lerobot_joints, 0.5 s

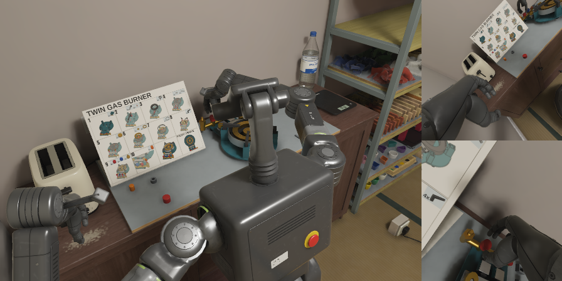R joints 102 36 -88 66 71 -63 33, 708 -253 105, 0 0 -100, 100 0 0, 35, tips 15 22 125, 24 71 126, 6 73 125, -10 40 66, -21 39 60. L joints 125 113 -55 129 118 -103 10, 216 408 259, 0 0 -100, -97 26 0, 34, tips 15 -23 124, 23 -71 126, 6 -71 126, -10 -40 66, -22 -39 60. Torso joints 185. Base. Camera -366 374 847, 71 -40 -59, -53 -85 -5
{"right_j1.pos": 102.5, "right_j2.pos": 36.3, "right_j3.pos": -87.7, "right_j4.pos": 65.8, "right_j5.pos": 71.3, "right_j6.pos": -63.0, "right_j7.pos": 33.3, "right_grip.pos": 36, "right_thumb_x.pos": 15.3, "right_thumb_y.pos": 22.0, "right_thumb_z.pos": 124.7, "right_index_x.pos": 23.8, "right_index_y.pos": 70.7, "right_index_z.pos": 125.5, "right_middle_x.pos": 6.4, "right_middle_y.pos": 73.2, "right_middle_z.pos": 125.1, "right_ring_x.pos": -9.9, "right_ring_y.pos": 40.3, "right_ring_z.pos": 66.1, "right_little_x.pos": -21.5, "right_little_y.pos": 39.3, "right_little_z.pos": 60.0, "left_j1.pos": 124.5, "left_j2.pos": 113.3, "left_j3.pos": -55.2, "left_j4.pos": 129.4, "left_j5.pos": 118.2, "left_j6.pos": -102.8, "left_j7.pos": 10.3, "left_grip.pos": 35, "left_thumb_x.pos": 15.2, "left_thumb_y.pos": -22.8, "left_thumb_z.pos": 124.2, "left_index_x.pos": 23.3, "left_index_y.pos": -71.5, "left_index_z.pos": 125.5, "left_middle_x.pos": 6.5, "left_middle_y.pos": -71.1, "left_middle_z.pos": 125.5, "left_ring_x.pos": -10.0, "left_ring_y.pos": -40.2, "left_ring_z.pos": 66.0, "left_little_x.pos": -21.6, "left_little_y.pos": -38.7, "left_little_z.pos": 59.5, "t1.pos": 185.1, "forward.pos": 0.0, "left.pos": 0.0, "turn_left.pos": 0.0}

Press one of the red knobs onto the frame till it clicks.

{"right_j1.pos": 100.9, "right_j2.pos": 36.3, "right_j3.pos": -87.9, "right_j4.pos": 66.0, "right_j5.pos": 70.3, "right_j6.pos": -61.6, "right_j7.pos": 33.9, "right_grip.pos": 35, "right_thumb_x.pos": 15.0, "right_thumb_y.pos": 22.4, "right_thumb_z.pos": 124.7, "right_index_x.pos": 23.5, "right_index_y.pos": 71.5, "right_index_z.pos": 125.2, "right_middle_x.pos": 6.6, "right_middle_y.pos": 70.5, "right_middle_z.pos": 125.7, "right_ring_x.pos": -9.9, "right_ring_y.pos": 40.6, "right_ring_z.pos": 66.4, "right_little_x.pos": -20.8, "right_little_y.pos": 39.4, "right_little_z.pos": 59.3, "left_j1.pos": 124.5, "left_j2.pos": 113.4, "left_j3.pos": -55.4, "left_j4.pos": 129.5, "left_j5.pos": 118.1, "left_j6.pos": -102.7, "left_j7.pos": 10.2, "left_grip.pos": 35, "left_thumb_x.pos": 14.9, "left_thumb_y.pos": -22.0, "left_thumb_z.pos": 124.1, "left_index_x.pos": 23.3, "left_index_y.pos": -71.5, "left_index_z.pos": 125.5, "left_middle_x.pos": 6.5, "left_middle_y.pos": -71.1, "left_middle_z.pos": 125.5, "left_ring_x.pos": -10.0, "left_ring_y.pos": -40.3, "left_ring_z.pos": 65.5, "left_little_x.pos": -21.4, "left_little_y.pos": -38.7, "left_little_z.pos": 59.5, "t1.pos": 185.3, "forward.pos": -0.1, "left.pos": -0.1, "turn_left.pos": 0.0}
